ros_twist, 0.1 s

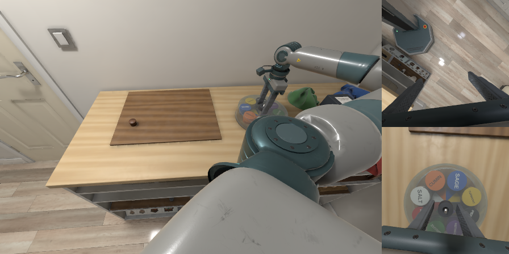R 181 -730 86, 0 0 -100, 61 -79 0, 62. L 378 422 273, 0 0 -100, 0 100 0, 128. Base. Head -51 49. Camera 101 -61 574, 42 -51 -75, -77 -64 0

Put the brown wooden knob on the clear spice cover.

right_twist: {linear: {x: 0.156, y: 0.153, z: 0.024}, angular: {x: 0.00, y: 0.00, z: 0.00}}
right_gripper: {position: 0.062}
left_twist: {linear: {x: 0.000, y: 0.000, z: 0.000}, angular: {x: 0.00, y: 0.00, z: 0.00}}
left_gripper: {position: 0.128}
cmd_vel: {linear: {x: 0.000, y: 0.000}, angular: {z: 0.00}}
head: {pan: 0.00, tilt: 0.00}
